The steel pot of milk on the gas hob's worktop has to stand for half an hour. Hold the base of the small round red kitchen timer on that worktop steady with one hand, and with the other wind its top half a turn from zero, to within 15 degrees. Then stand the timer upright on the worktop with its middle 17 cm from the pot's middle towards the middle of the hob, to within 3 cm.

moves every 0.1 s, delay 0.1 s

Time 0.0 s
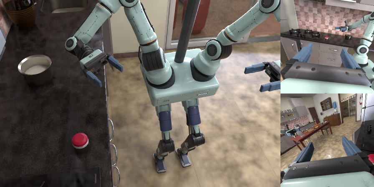C546 R477653419570507429429512431094e488611498 L607652415403507477478505597094e639614491

hold
R499501499500501500500 L497500500498501499500
R498502498501503501500 L493501501496502498500
R495504495502506501500 L484502503491505497500
R492507492502509502500 L473503504487508495500
R488511489503512502500 L460504506483510493500
R485515486503513502500 L448505506481511492500
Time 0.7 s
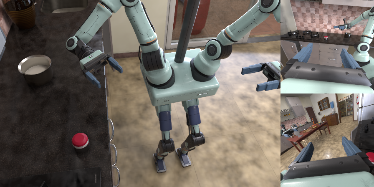C546 R476654417566509425425512435094e489611499 L603652416402508481482514597094e639614490

R484518485504514503500 L440506508480511492500
R483520485504514503500 L436506508479511492500
R483521486504514503500 L435506508479511492500
R483522487503514503500 L435507508480511492500
R484523487503514502500 L435507507480511491500
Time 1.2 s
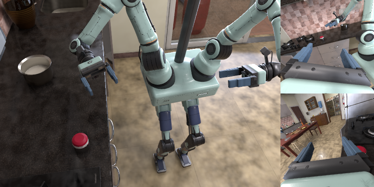C546 R469661412550515415413511451094e491610497 L579654418402516493501542591094e636613490

R484524488503514502500 L434507507480511491500
R484524488504513502500 L435507507479511492500
R484524489504513503500 L435507507480511492500
R485524488504514503500 L435507507480511492500
R486524488503514503500 L435507507480511492500
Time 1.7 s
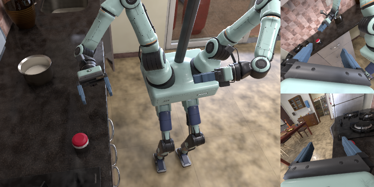C546 R463671406532521408405510469094e490610493 L551658421404528503521565573094e633613484

R486524488503514503500 L435507506480511492500
R486524489503514503500 L435508506480511492500
R486525489504514503500 L435507505480511492500
R487524489504514502500 L435507505479511492500
R487524488504514502500 L435507505479510492500
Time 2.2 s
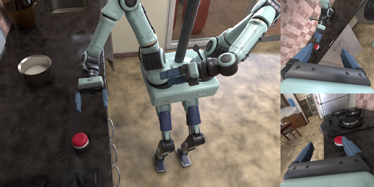C546 R457681401512526404401507490094e489610488 L524661424409541509540579547094e625615472

R488524488503514502500 L435507505479510492500
R489524488504514503500 L437507505480510492500
R489522488504513503500 L441507504480511492500
R491519489504513503500 L449507503480510492500
R492515491503513502500 L458506502481510492500
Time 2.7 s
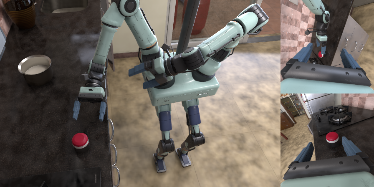C546 R452691396492531405401503510094e489610479 L497663426416554509555582515094e608618462

R495511493502511502500 L469504501484508493500
R496508496502508501500 L479503501488506495500
R498505497501505501500 L488502501493504497500
hold
hold
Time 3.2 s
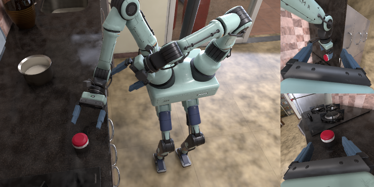C546 R449696394478534409403500524094e489611474 L484665427423563506562577490094e594619461

L500500499
hold
hold
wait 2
Re504499496
hold
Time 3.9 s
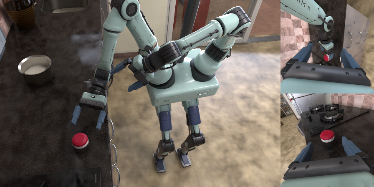C546 R450696393477534409403500525094e489611474 L484665426423563506563577489094e593619461

Re506499492
hold
Re505499493
R500501499
R499503496
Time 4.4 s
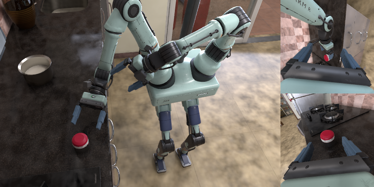C546 R450696393477534409403500525094e491611472 L484665426423563506563577489094e593620461

R498507492
R495512485
R494517479
R493520474
R493519473
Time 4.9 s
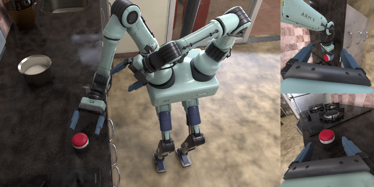C546 R448700388477534409403500525094e489613465 L484665426423563506563577489094e593620461

R494517476
R495512480
R496508486e495508488
R497505490e495505495
R498503496501500500500e496502499
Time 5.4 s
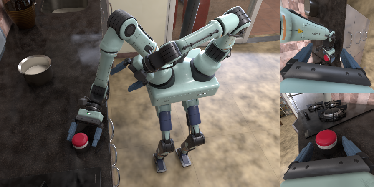C546 R446706379477534409403500525094e487619453 L484665426423563506563577489094e593620461

hold
hold
L500500500
R500500500
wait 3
Re497500503
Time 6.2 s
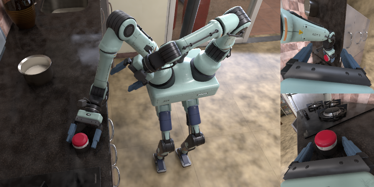C546 R446706378477535409403500524094e486619453 L484665426423563506563577489094e593619461

R500500500500500500494
R500501500
R500503500499501501494
R500505499499501501494
R500506500500500501494
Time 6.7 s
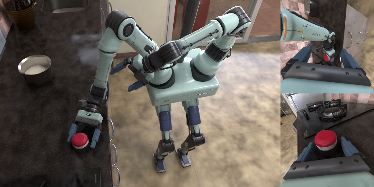C546 R446707378477535409403500525086e485619453 L484665426423563506563577489094e593619461

R500506499500500500494
R500506500500500500493
R500506500
R500500500
hold
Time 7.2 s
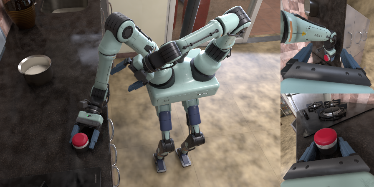C546 R446708378476534409403500525073e484620452 L484665427423563506563577489094e593619461

hold
hold
hold
hold
hold
R499499500500500500494
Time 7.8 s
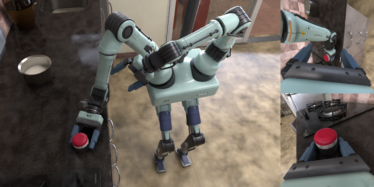C546 R446708378476534409403500525073e484620452 L484665426423563506563577489094e593619461

hold
R499499500500500500494
hold
R500500500500500500494
hold
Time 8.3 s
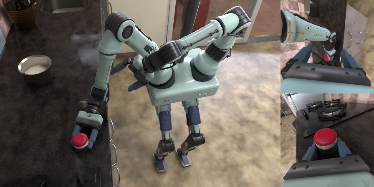C546 R446708378476534409403500525060e484620452 L484665426423563506563577489094e593619461

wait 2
R500497501500500500494
R500493503
R500487509500499501500
R499483517500498502500
R499481528500496507500
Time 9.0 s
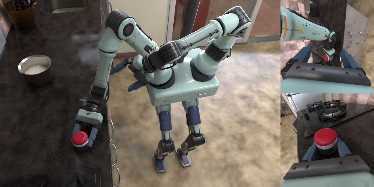C546 R446705380476534409403499525059e485619454 L484665426423563506563577489094e593619461

R498482537500493511500
R498484544500491516500 L498500500498502499500
R498487548501489518500 L494501500495504498500
R499490549501488520500 L487502499490507495500
R499492549501487521500 L481503498487509494500
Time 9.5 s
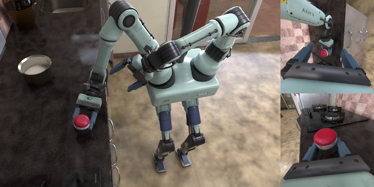C546 R445699396481531407403481514059e487614463 L483666426424565506563576486094e592620461

R499495547501487521500 L473503498484511492500
R499496544501487520500 L468506497483512492500
R499498537501488519500 L463509497482513492500
R499499530500489518500 L463513496482513492489
R499499521500491515500 L464518496482513492500
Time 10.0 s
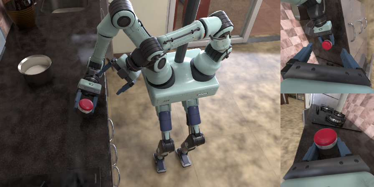C546 R444697414489527404411454497059e486614465 L471668425432574502566562459094e578624460

R500500514500493511500 L466522495482512492500
L470525496483512492500
L474525496484512492500
L479522496486510494500
L484519497489508495500
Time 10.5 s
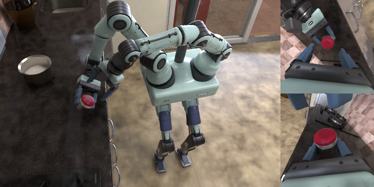C546 R444697419493526404418443490059e483616464 L458677423442581494563541434083e560634461

L489514498
L494509499497502499500
L497505499
hold
hold
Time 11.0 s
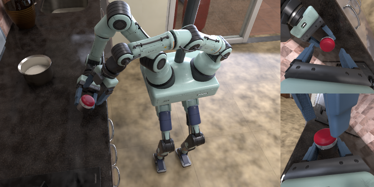C546 R444697419493526404418443490059e483616464 L454682422444582491560534428083e553640462

hold
L497504499
L494508498500500500495
L491513498
L490515498500500499495
L490514498
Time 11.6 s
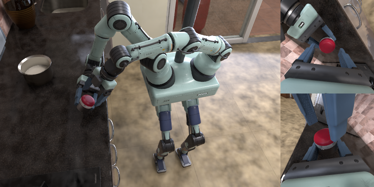C546 R444697419493526404418443490059e483616464 L452685422444582491560534428073e551642462

L491514498500500499497
L492511499
L494508499
L497504500
L498502500
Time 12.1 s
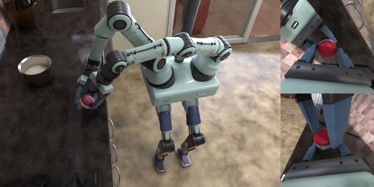C546 R444697419493526404418443490059e483616464 L449689421445583491561533428070e547649462

hold
L500501500500499501495
L500500500
L501500500500500500495
L500500500500500500495
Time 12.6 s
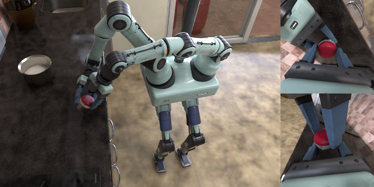C546 R444697419493526404418443490059e483616464 L448690421444582491561533428063e547649462

L500500500500500500495
L500500500500500500495
hold
L500500500500500500495
L500500500496505499500
L500500500490514498500
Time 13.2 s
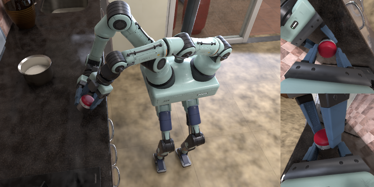C546 R444697419493526404418443490059e483616464 L448690421444582491561533428060e547649462

L500501500481528497500
L500501500471542495500
L501501500464553494500
L501501500460558494500
L501501500459559494500
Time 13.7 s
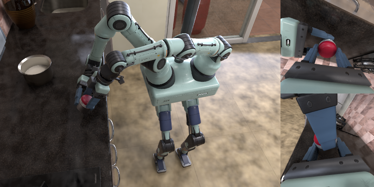C546 R444697419492526404418443491059e483616464 L448690421444582491520503402060e547649462

L501500499459559494500
L500500500459559493500
L500501499459560493500
L500500499459560493500
L501501499459560493500
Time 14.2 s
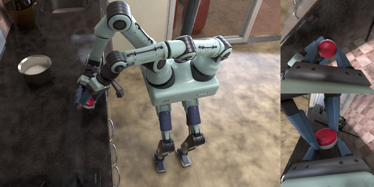C546 R444697419492526404418443491059e483616464 L448690421444582491442453434060e548650460

L501500499459559493500
L501500500459559494500
L500500500460558494500
L500500500462555494500
L500500499467548494500
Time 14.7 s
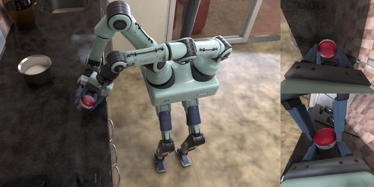C546 R444697419492526404418443491059e483616464 L448690421444582491419448528060e549651458

R500500501 L500500499474539495500
L500501499481528497500
L501500499488517498500
L501500499493509499510
hold
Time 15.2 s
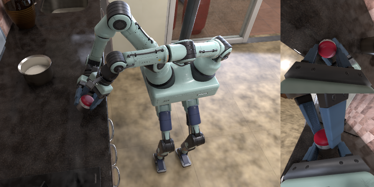C546 R444697419492526404418443491059e483616464 L448690421444582491441467574060e549652457

L500500500
hold
L501498501
L503495501
L507489501500500500513
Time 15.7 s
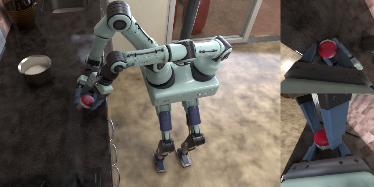C546 R444697419493526404418443490059e483616464 L448690421444582491442469576070e549652457

L511484502
L513481502
L513482503
L509487502
L505493501
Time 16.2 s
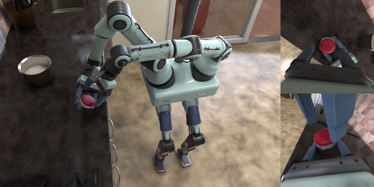C546 R444697419493526404418443490059e483616464 L453683422444582491442469576083e553647456

hold
hold
hold
L505493501500500500511
L512486503
R497499501499503499500 L527474508
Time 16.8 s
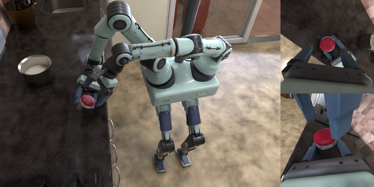C546 R444697419493526404418443490059e483616464 L454681422444582491442469576094e555645456

R494499502499506497500 L541468514
R487499503497511495500 L551469520
R481499505496516492500 L554475524
R473499507495519491500 L549484523
R468499509495521490500 L540490520
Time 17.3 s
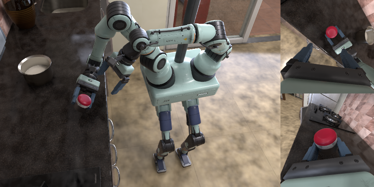C546 R439696420482524404414448503059e483616464 L472670429444582490442469576094e573630456

R464499510495521490500 L529494515
R463500510495521490500 L519497510
R462500511495521490500 L510499505
R462500511495521490500
R462500511495521490500
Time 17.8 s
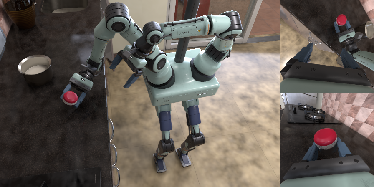C546 R424696424458522412413462532059e482617463 L482668434444582490442469576094e587622459

R462501512495521490500 L500500500
R463502512495521490500
R463502513495521490500
R464503512495521490500
R463503512495521490500
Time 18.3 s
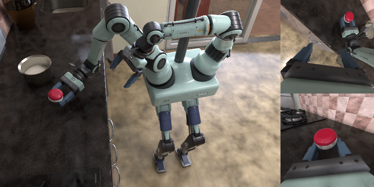C546 R409697429437524427423478560059e481618462 L482668434444582491442469576094e587622459

R464504512495521490500
R464505513495521490500
R465506513495521490500
R465508513495520491500
R467509512496517493500
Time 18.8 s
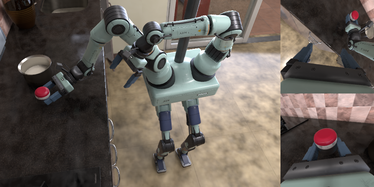C546 R393699434421530446442493581059e481619460 L482668434444582491442469576094e587622459

R469511511497513494500
R472512509
R476513507499504498500
R483513505
R488512504
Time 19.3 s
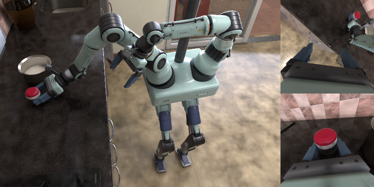C546 R381704438416534457454500589059e476624455 L482668434444582491442469576094e587622459

R493509502
R496506501
R500500500
hold
hold
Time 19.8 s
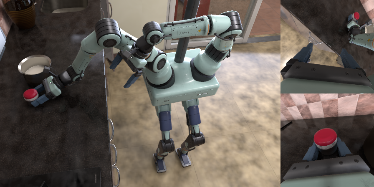C546 R379707438416534457455500589059e472628453 L482668434444582491442469576094e587622459

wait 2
L501500499
L505500496
L512500491
L522500482
L531500475
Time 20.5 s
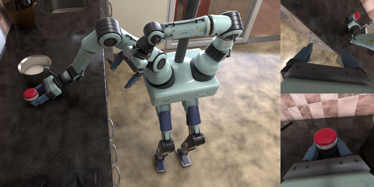C546 R379707438416534457455500589059e473627453 L483668433444582491442469576094e588622458

R500501500 L537500468
R500503500 L539500467
R499504500 L537500469
R499504500 L533500473
L525500479
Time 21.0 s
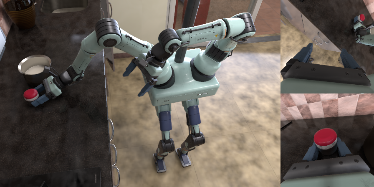C546 R379707438416534457455500589059e472628453 L497668422444582491442469576094e599623456

L517500486
R500501500 L509500492
hold
hold
hold
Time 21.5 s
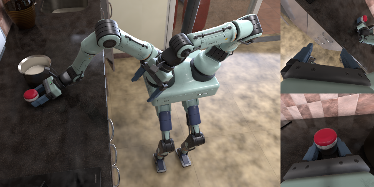C546 R379708438416534457455500589059e472628452 L505668416444582491442469576094e604623455

R500501500500500500522
hold
hold
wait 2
R503498502
R507495504
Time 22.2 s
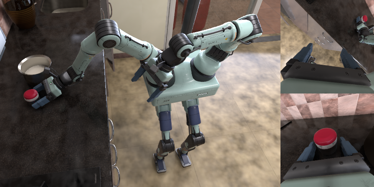C546 R379708439416534457455500589081e472628452 L505668416444582491442469576094e604623455

R514490507
R521485511
R528480514
R533476517500500500513
R535474517
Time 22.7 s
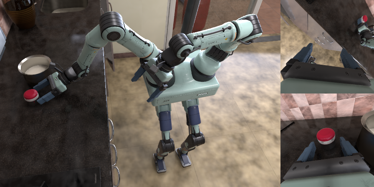C546 R386703442416534458455500589081e476623456 L505668416444582491442469576094e604623455

R535473517
R532473516
R527475514
R520481510
R513487507
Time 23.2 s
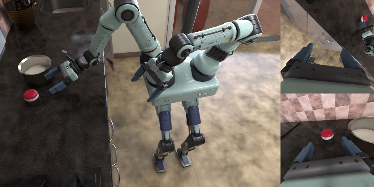C546 R400692449416534457455500589094e490611470 L505668416444582491442469576094e604623455

R506493503
hold
R500499500
hold
R500500500
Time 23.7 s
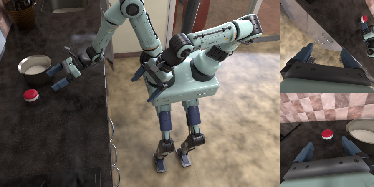C546 R402689451416534457455500589094e495608475 L505668416444582491442469576094e604623455

hold
hold
hold
hold
hold
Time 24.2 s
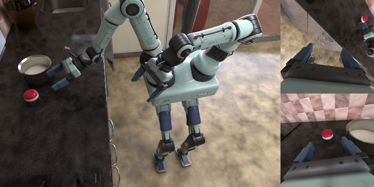C546 R402689451416534457455500589094e495608475 L505668416444582491442469576094e604623455

hold
hold
hold
hold
hold
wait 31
done
